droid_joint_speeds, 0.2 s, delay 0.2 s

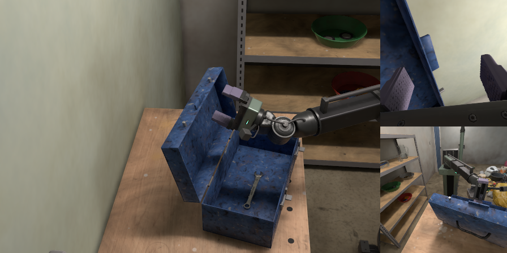R joints -26 174 186 -117 -43 21, 901 296 340, 93 -22 31, -30 5 95, 94. Torso joints 694. Base. Camera 815 1351 1164, 13 -75 -65, -99 -13 -5

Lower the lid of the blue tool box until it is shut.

[0.00, 0.002, 0.002, -0.01, 0.00, 0.00, 0.00, 0.000, 0.000, 0.000, 0.00]
